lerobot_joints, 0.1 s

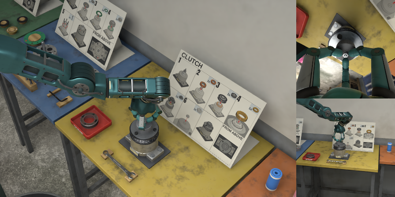R joints 1 50 33 30 -110 50, 570 43 971, 0 0 -100, 68 -73 0, 18, tips 0 -18 137, 15 9 136, -15 9 136. Torso joints 830. Camera 443 -976 2177, 10 69 -72, 99 -14 0
{"j1.pos": 0.9, "j2.pos": 49.7, "j3.pos": 32.9, "j4.pos": 29.5, "j5.pos": -110.2, "j6.pos": 49.6, "grip.pos": 13, "thumb_x.pos": 0.0, "thumb_y.pos": -17.6, "thumb_z.pos": 136.5, "index_x.pos": 15.3, "index_y.pos": 8.9, "index_z.pos": 136.4, "middle_x.pos": -15.0, "middle_y.pos": 8.7, "middle_z.pos": 136.2, "t1.pos": 829.7}

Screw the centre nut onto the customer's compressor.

{"j1.pos": 0.9, "j2.pos": 49.7, "j3.pos": 33.0, "j4.pos": 29.7, "j5.pos": -110.0, "j6.pos": 50.0, "grip.pos": 9, "thumb_x.pos": 0.0, "thumb_y.pos": -12.6, "thumb_z.pos": 136.5, "index_x.pos": 11.3, "index_y.pos": 6.9, "index_z.pos": 136.4, "middle_x.pos": -11.0, "middle_y.pos": 6.7, "middle_z.pos": 136.2, "t1.pos": 829.6}
